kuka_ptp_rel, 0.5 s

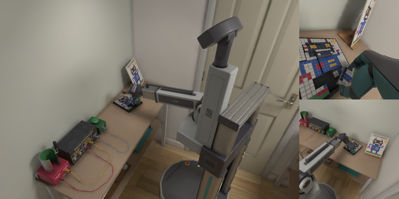R joints -13 81 91 -37 -70 79, 674 50 60, 0 0 -100, 57 -82 0, 24, tips 15 14 122, 16 75 123, 7 32 70, -8 28 64, -17 31 56. Torso joints 703. Base. Camera -411 1045 1227, 53 -58 -62, -73 -68 1

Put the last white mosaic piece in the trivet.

PTP_REL {A1 -4.07, A2 0.40, A3 79.6, A4 1.17, A5 -18.81, A6 25.01}
GRIP(9.0)
